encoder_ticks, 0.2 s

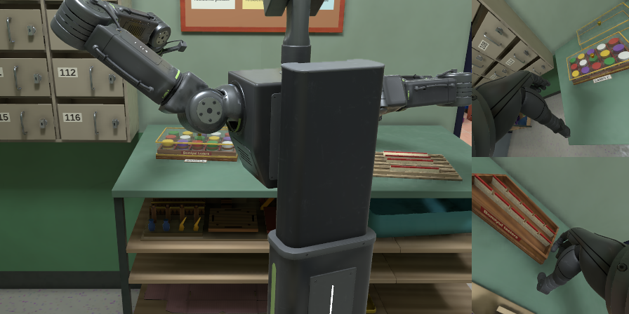R joints 61 89 -71 100 55 -52 54, 492 -536 76, 5 -4 -100, 87 -48 7, 30, tips 13 6 97, 14 59 92, 5 36 63, -9 34 55, -18 33 50. L joints -15 129 31 125 95 -55 59, 462 235 278, 0 0 -100, -100 0 0, 81, tips 13 10 103, 18 -89 104, 3 -90 105, -11 -90 102, -24 -88 86. Torso joints 668. Base. Camera -937 518 581, 88 -34 -34, -36 -93 1
2740,3060,1236,3181,2670,1462,2660,30,13,6,97,14,59,92,5,36,63,-9,34,55,-18,33,50,1880,3512,2396,3465,3132,1423,2723,81,13,10,103,18,-89,104,3,-90,105,-11,-90,102,-24,-88,86,668,0,0,2048

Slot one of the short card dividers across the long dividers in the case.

2726,3215,1183,3253,2760,1559,2593,19,14,17,91,15,55,92,5,36,63,-9,34,55,-18,33,49,1879,3512,2396,3465,3131,1423,2723,81,13,10,103,18,-89,104,3,-90,105,-11,-90,102,-24,-88,86,668,0,0,2048
